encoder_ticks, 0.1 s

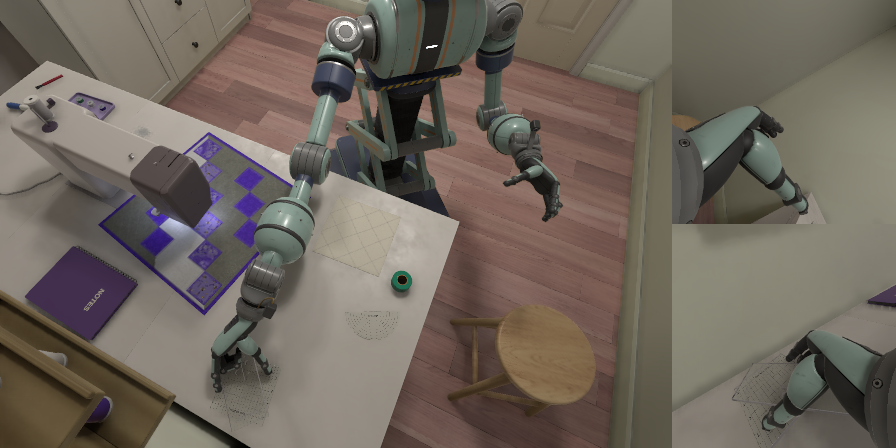R joints 65 27 12 33 -15 -44 79, 774 -647 23, 75 4 -66, 5 -100 1, 61, tips 15 -6 124, 15 98 125, 6 43 73, -10 40 69. L joints 9 16 -13 124 18 -30 97, 567 98 95, 49 -86 13, -87 -50 -2, 96, tips 15 12 123, 21 -106 124, 4 -106 125, -13 -107 122. Torso joints 184. Camera 867 -471 794, -45 12 -89, 26 96 0
2792,2360,2187,2427,1875,1543,2951,61,15,-6,124,15,98,125,6,43,73,-10,40,69,2152,2225,1895,3456,2249,1708,3150,96,15,12,123,21,-106,124,4,-106,125,-13,-107,122,184

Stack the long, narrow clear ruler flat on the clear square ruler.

2782,2358,2192,2469,1884,1512,2940,61,15,-5,125,15,97,126,6,43,74,-10,40,68,2152,2224,1895,3456,2249,1708,3150,96,15,12,123,21,-106,124,4,-106,125,-13,-107,122,184
